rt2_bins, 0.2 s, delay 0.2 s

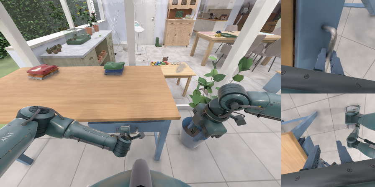R 343 -217 912, 5 17 -98, -100 -3 -6, 42. L 446 80 732, 69 2 -72, -72 -3 -69, 13. Base. Head 0 39. Camera 114 0 1306, 78 0 -63, 0 -100 0

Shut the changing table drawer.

0 128 128 128 128 128 128 158 131 128 128 128 128 128 255 128 128 128 128 128
